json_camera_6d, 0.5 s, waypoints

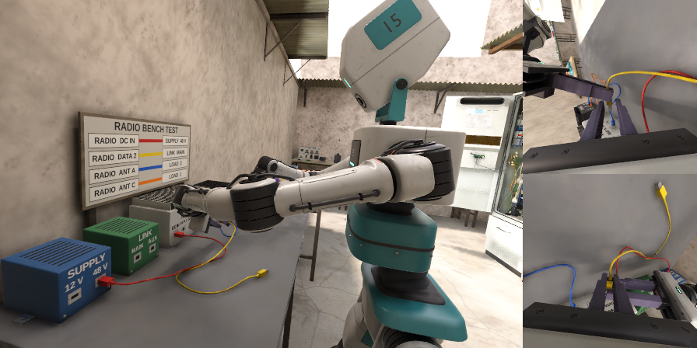R -124 169 923, -58 79 -22, -18 -39 -90, 14. L -153 165 922, 17 38 91, -19 92 -35, 26. Base. Camera 397, 8 -99 -14
{"right": {"position": [-0.124, 0.169, 0.923], "rotation": [0.797, 0.482, -0.364, -0.179, -0.387, -0.905], "gripper": 0.014}, "left": {"position": [-0.153, 0.165, 0.922], "rotation": [0.967, 0.109, -0.228, -0.187, 0.917, -0.354], "gripper": 0.026}, "base": [0.000, 0.000, 0.000]}

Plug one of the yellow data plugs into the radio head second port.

{"right": {"position": [-0.135, 0.171, 0.933], "rotation": [0.803, 0.495, -0.333, -0.192, -0.315, -0.929], "gripper": 0.000}, "left": {"position": [-0.161, 0.147, 0.873], "rotation": [0.967, 0.109, -0.228, -0.187, 0.917, -0.353], "gripper": 0.026}, "base": [-0.001, 0.000, 0.000]}
